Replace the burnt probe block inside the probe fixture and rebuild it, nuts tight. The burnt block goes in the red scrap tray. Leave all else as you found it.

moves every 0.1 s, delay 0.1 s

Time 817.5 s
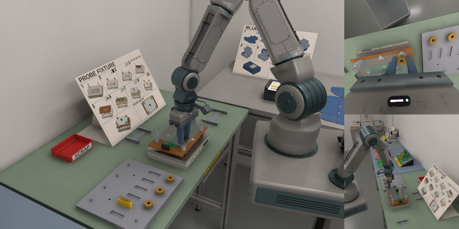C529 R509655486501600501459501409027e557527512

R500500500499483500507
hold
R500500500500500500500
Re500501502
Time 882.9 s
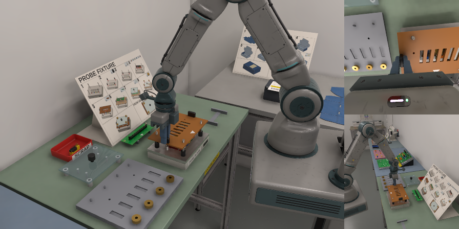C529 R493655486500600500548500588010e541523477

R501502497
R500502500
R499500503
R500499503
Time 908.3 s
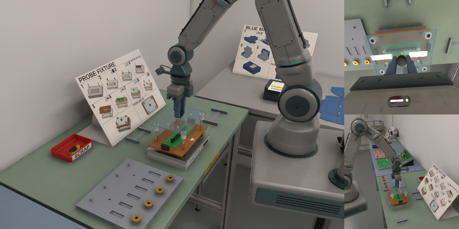C529 R506641509500600500548500588025e557515482

R499505500
R499505500
R500505500
R501505500
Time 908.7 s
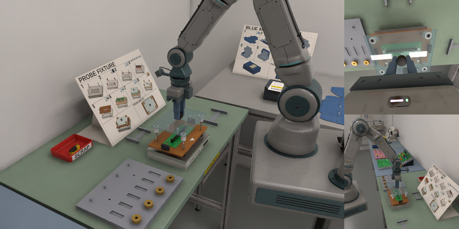C529 R506643509500600501548499588025e555516483

R500505500
R500505500
R500505500
R500505500
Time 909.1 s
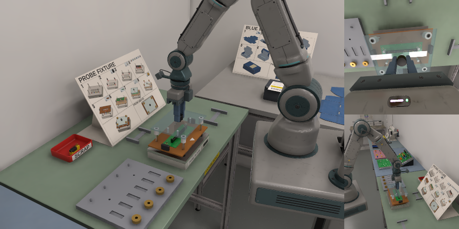C529 R506646509500600500548500588025e553517484

R500503500
R500502500
R500500500500499500500
hold
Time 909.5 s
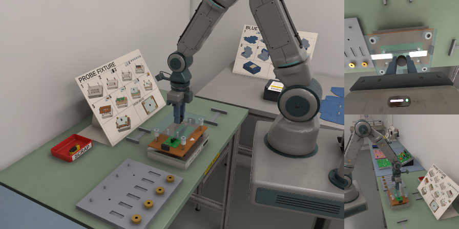C529 R506647509500600500547499588025e552518484

R500499500
R500500499
R500502498
R500502499
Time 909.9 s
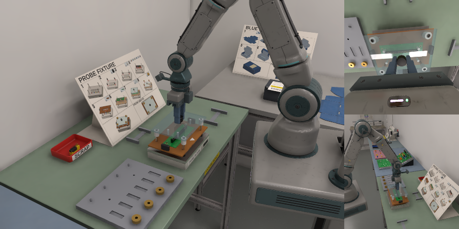C529 R506647509500600501547499588025e552518484

R500501502
R500500503
R502500501
R501499500
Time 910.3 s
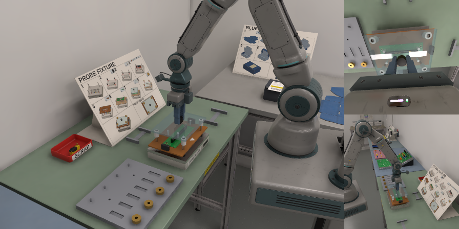C529 R506648509501600500547500588025e552518485

R498499499
R497499499
R499499500
R500499500
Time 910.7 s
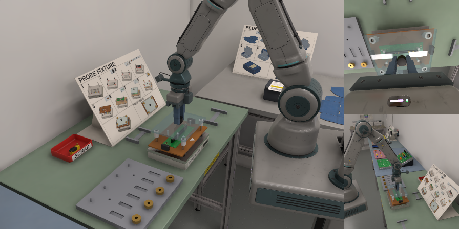C529 R506648509501600501548499588025e551518484

hold
hold
R502501500
R503502499
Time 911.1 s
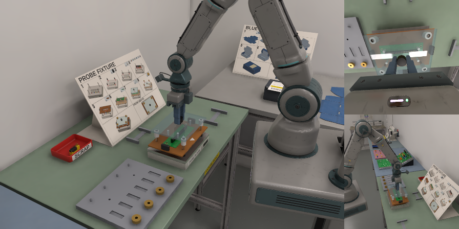C529 R506648509501600501547499588025e552518484

R500502500
R497500501
R498500502
R500499502
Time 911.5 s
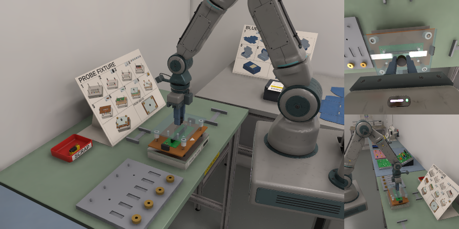C529 R506648509501600500547499588025e551518485

R501499499
R500499497
hold
R500499500
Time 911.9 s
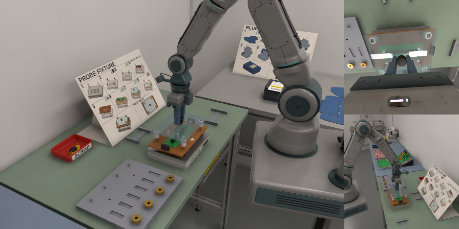C529 R506648509500600501548499588025e551518484

hold
hold
hold
R502501500
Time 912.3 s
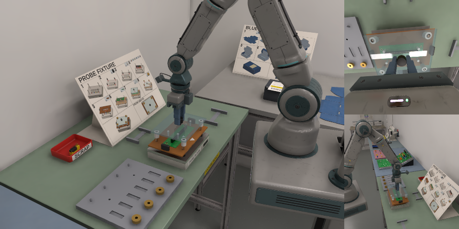C529 R506648509500600501547499588025e551518484

R503502499
R500502500
R497500501
R498499502
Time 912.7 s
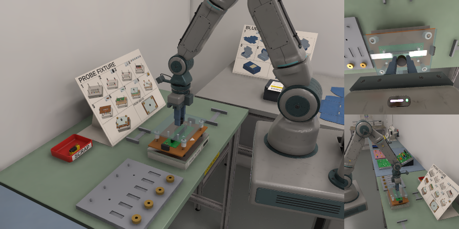C529 R506649509500600501547499588025e551518485

R501499502
R501500499
R500500497
hold
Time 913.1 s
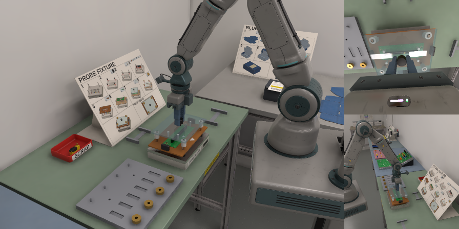C529 R506649509500600501547499588025e551519485

R500499500
hold
hold
hold
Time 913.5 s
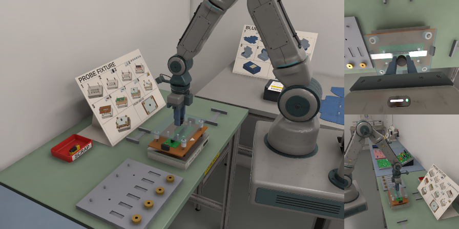C529 R506649509500600501547499588025e551519485

R502501501
R503502501
R500502500
R497500499
R497499500
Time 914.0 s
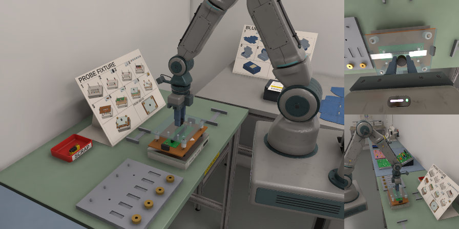C529 R506650509500600501547499588025e550519485

R499499502
R501499500
R502499497
R501499498
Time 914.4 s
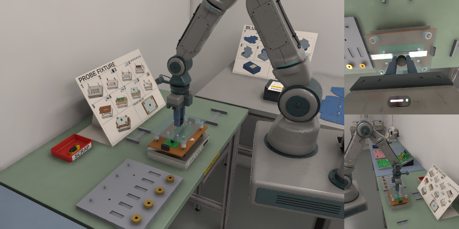C529 R506650509501600501547499588025e550519485

R500499500
hold
hold
hold
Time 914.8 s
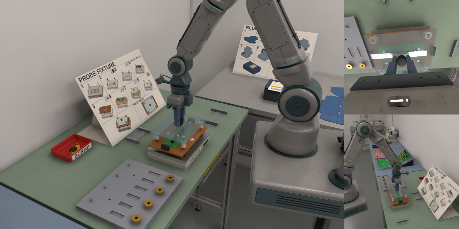C529 R506650509500600501547499588025e550519485

R501501502
R501502503
R500502500
R499500497
R498499498
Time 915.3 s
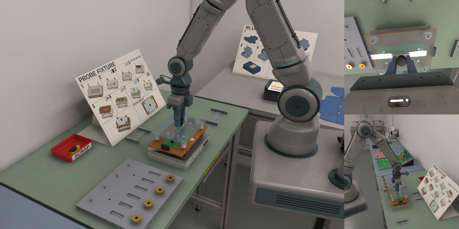C529 R506651509500600500547499588025e550519485

R498499501
R500499501
R503499500
hold
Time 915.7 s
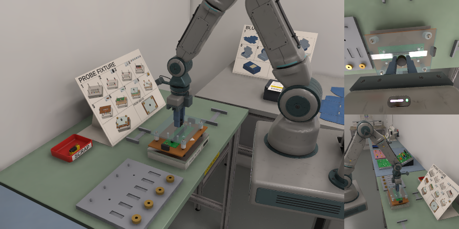C529 R506651509501600501547499588025e549520485

R500499500
hold
hold
hold
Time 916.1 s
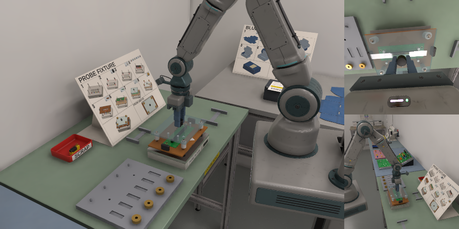C529 R506651509500600501547499588025e550519485

R500495500
R500490500
R500487500
R500487500
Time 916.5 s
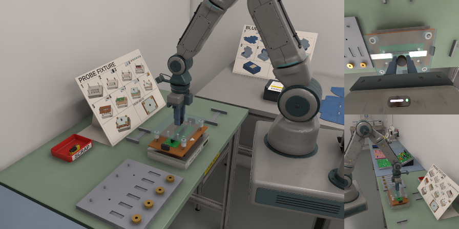C529 R506648509500600501547499588025e551519485

R500487500
R500487500
R500488500
R500490500
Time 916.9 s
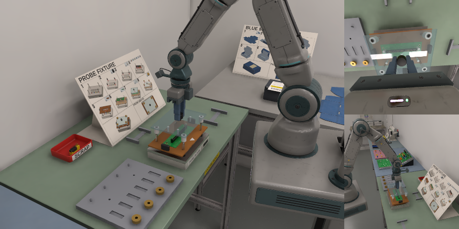C529 R506643509500600501547499588025e555516483

R500494500
R500497500
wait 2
R500500500
R499502499500501500500
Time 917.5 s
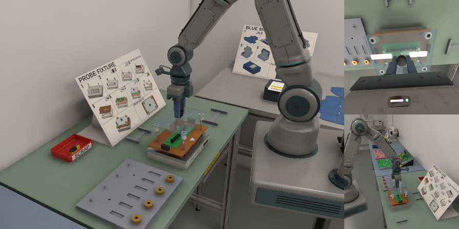C529 R506641509500600501547499588025e556515482

R499504499
R499505500
R500505500
R501506500
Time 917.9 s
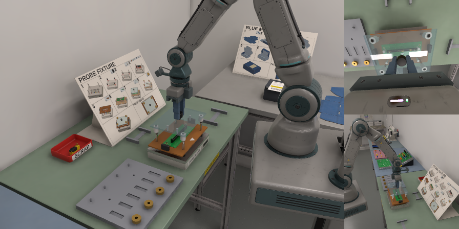C529 R506643509500600501548499588025e555516483

R501508500
R500500500
hold
hold
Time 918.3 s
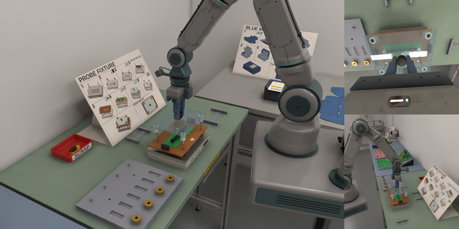C529 R506643509500600500548500588025e555516483

hold
hold
hold
R502501500
R503501500
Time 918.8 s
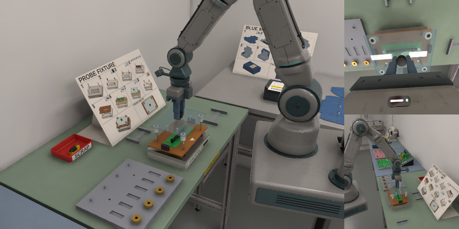C529 R506643509500600501548499588025e555516483

R500502500
R496501500
R497499501
R499499502
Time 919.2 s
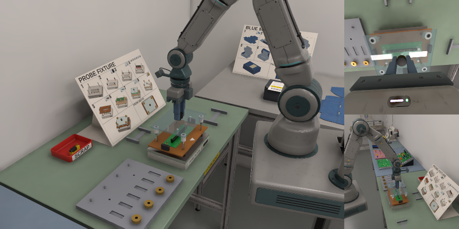C529 R506643509501600501548499588025e554516483

R500499499
R500499497
hold
R500499499
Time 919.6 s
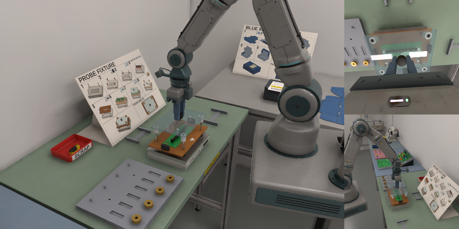C529 R506643509501600501548499588025e555516482

R499499500
hold
hold
hold
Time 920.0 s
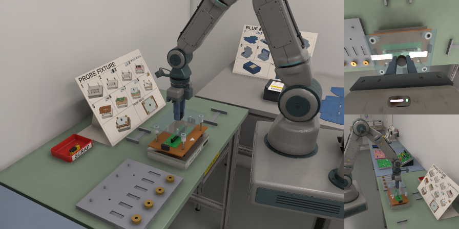C529 R506643509501600501548499588025e555516483

R500500500
R500502500
R500504500
R500505500
R500505499
R500505499
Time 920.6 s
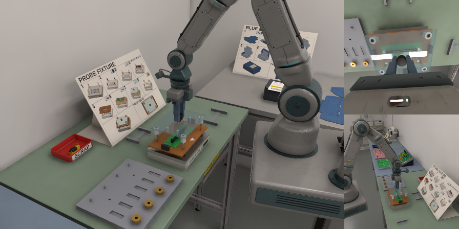C529 R506645509500600501548499588025e554517483

hold
R499502500
hold
hold
R500502502
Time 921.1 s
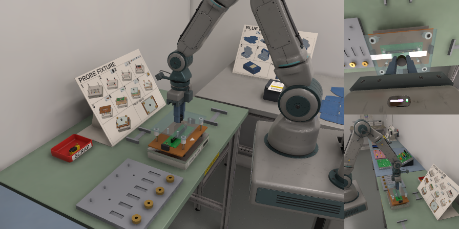C529 R506646509500600500548499588025e553517484

hold
R500502500
R499501497
R498499498
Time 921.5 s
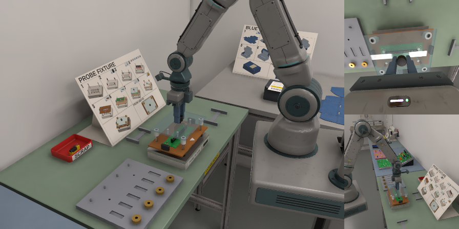C529 R506647509501600501548499588025e552518484

R498499500
R500499500
R503499500
R502499500
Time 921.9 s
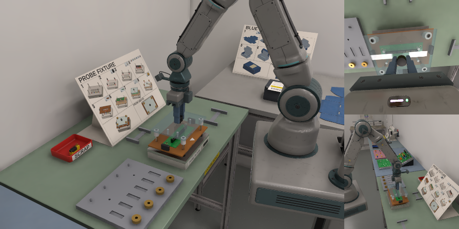C529 R506647509500600501548499588025e553518484

R500499500
hold
R499499500
hold
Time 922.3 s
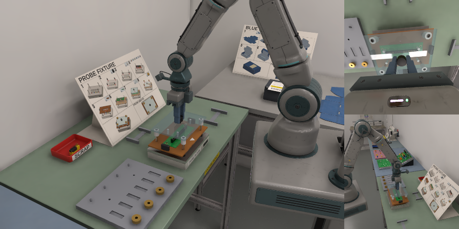C529 R506646509500600501548499588025e553518484

hold
R500504500
R500509500
R500512500
R500511500
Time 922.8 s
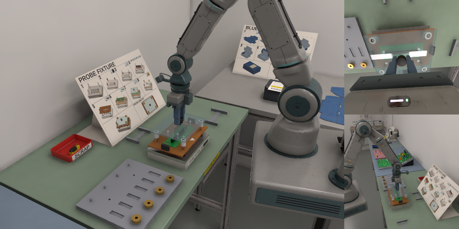C529 R506649509500600501548499588025e551518484

R500510500
R500509500
R500506500
hold
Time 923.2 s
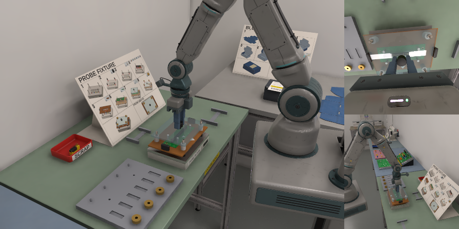C529 R506653509500600501548499588025e548521486

hold
R500501500500500500519
hold
hold
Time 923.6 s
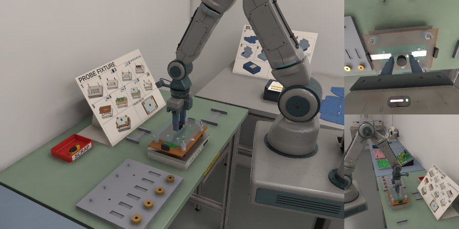C529 R506654509500600501548499588044e547521486

hold
R500496500500499500500
R500486500500493500500
R499477498500486500500
R498477492500480500500
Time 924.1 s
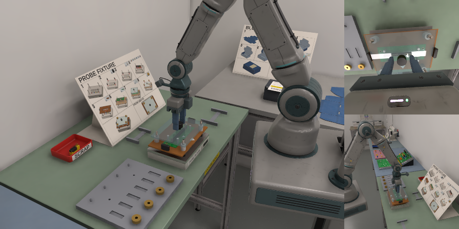C529 R506651509501600501544499590044e549520486

R494483482500476500500
R488493465500474500500
R483500450500474500503
R480505439500474500500
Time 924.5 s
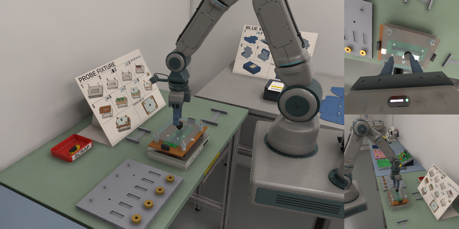C529 R503644502500600501514499599044e554517482

R478508436500474500495
R478510434500474500500
R478512434499474500500
R478513435499474500500
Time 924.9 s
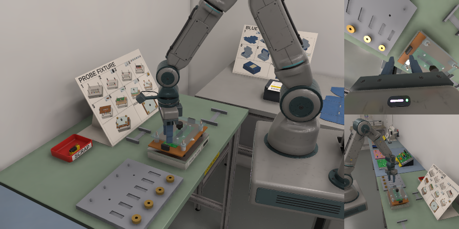C529 R494647476500600501476499597042e547519475

R479514436500474500500
R479515436500474500500
R479516435499475500500
R479516436499475500500
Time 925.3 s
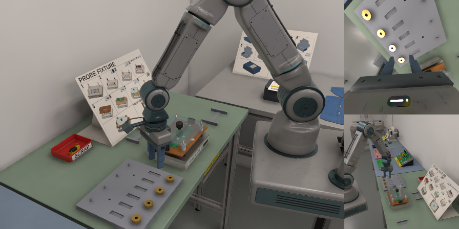C529 R484654446501600501439500579042e533527463

R479516438500474500500
R481516442500474500500
R483517451499476501500
R489521469499480501500
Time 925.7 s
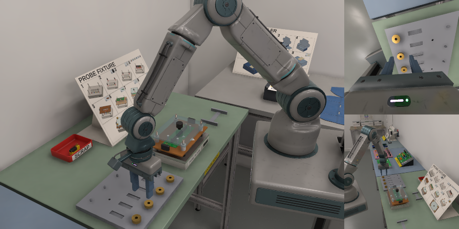C529 R476660424501600501417500555042e525536455

R495523485500485500500
R499517496500492500500
R500508500
R500502501
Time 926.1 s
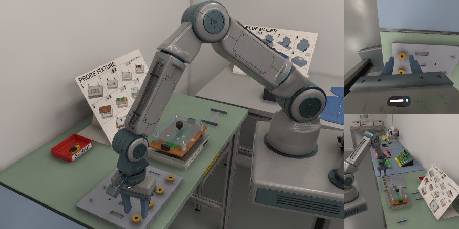C529 R473668415501600501406501535042e518544451

hold
R500501500
hold
R501502501
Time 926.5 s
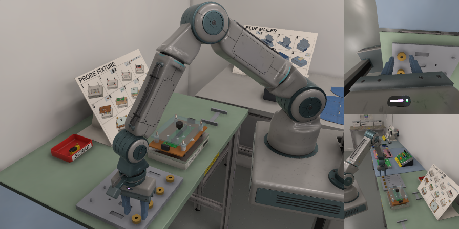C529 R473669415501600501406500535042e518544451

R500507500499500500500
R499512500
R499513500
R499511500
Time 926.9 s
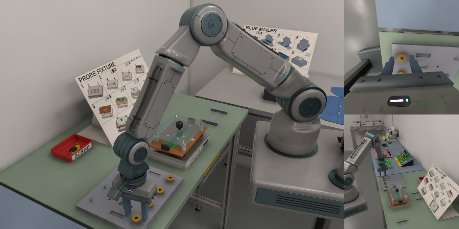C529 R473673415501600500406501535042e516547450

hold
hold
R500499500500500500481
hold
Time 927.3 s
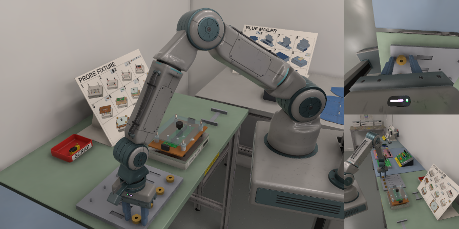C529 R473675415501600500406501535041e516548450

hold
hold
R501500500500500500495
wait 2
R500488500500492500500
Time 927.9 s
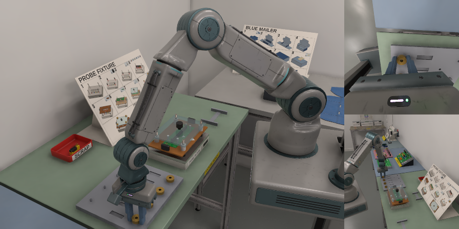C529 R473675415501600500406501535027e516548450

R501475502500483500500
R506469513500475501500
R513472526500470501500
R520476543500467500500
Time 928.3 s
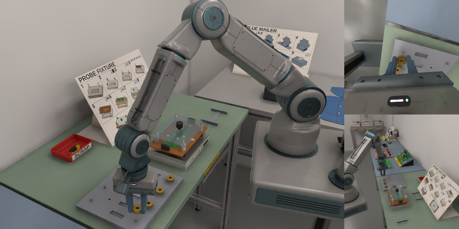C529 R476664420500600500400500503027e520540458

R527478556500467500500
R531479563500467500500
R532479564500467500500
R531480563500467500500
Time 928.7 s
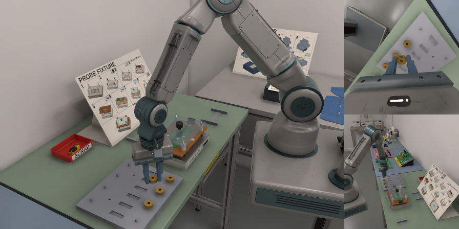C529 R488655444500600500410500457027e533529478

R531480563501467500500
R531481563501467500500
R530482561501466500500
R528487558500466500500
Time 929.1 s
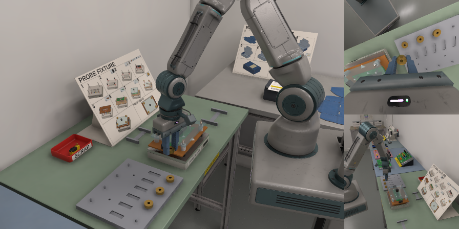C529 R499648466500600500434500425027e547523490

R526493552500468500500
R519504538500472499500
R511512522501478500500
R503513509501488500500
